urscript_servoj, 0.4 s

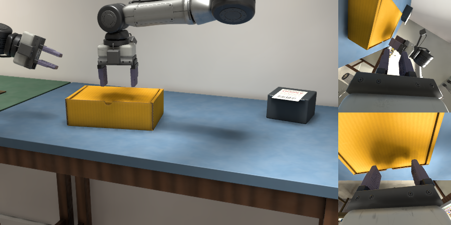R joints 57 19 -97 106 53 -84 79, 366 -11 129, 2 -2 -100, 21 -98 3, 75. L joints 4 58 -45 114 119 -26 18, 354 185 177, 27 -89 -36, 32 -26 91, 26. Torso joints 507. Base. Camera -712 -551 413, 90 33 -30, 34 -94 0
servoj([0.9902, 0.3341, -1.6908, 1.8452, 0.9326, -1.4654, 1.3788]) # right
rq_move(51) # right
servoj([0.0725, 1.0210, -0.7775, 1.9938, 2.0845, -0.4610, 0.3188]) # left
rq_move(185) # left
set_torso([0.507])
set_base([0.000, 0.000, 0.0000])

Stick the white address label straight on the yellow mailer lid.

servoj([1.0700, 0.4346, -1.7690, 1.9509, 0.8360, -1.5292, 1.2929]) # right
rq_move(188) # right
servoj([0.4392, 1.0812, -1.1300, 2.0856, 1.4383, -0.4939, 1.0116]) # left
